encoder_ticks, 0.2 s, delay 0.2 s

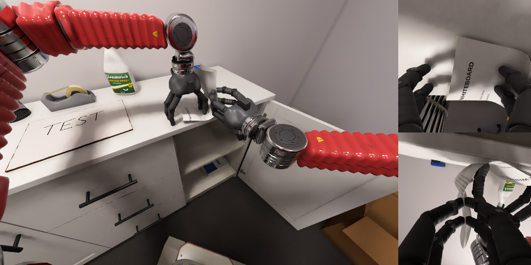R joints 104 34 -98 128 -12 -50 -2, 576 74 905, 71 70 0, -69 70 -18, 0, tips 18 -6 148, 18 6 147, -18 7 148, -18 -7 148. L joints 132 39 -106 101 -70 86 14, 554 170 835, 0 -1 -100, 70 -71 1, 109, tips 18 62 147, 18 -63 146, -18 -63 147, -18 61 146. Torso joints 197. Head 16 44. Camera 190 22 1119, 69 20 -70, 28 -96 0
3232,2439,931,3504,1908,1482,2022,0,18,-6,148,18,6,147,-18,7,148,-18,-7,148,3545,2487,840,3201,1247,3025,2209,109,18,62,147,18,-63,146,-18,-63,147,-18,61,146,197,2230,2549

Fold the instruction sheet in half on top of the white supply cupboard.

3255,2399,906,3520,1909,1426,1956,0,19,27,125,18,-38,113,-18,-37,113,-18,37,113,3543,2481,836,3199,1245,3028,2210,109,18,63,147,18,-62,147,-18,-63,146,-18,58,147,197,2230,2550
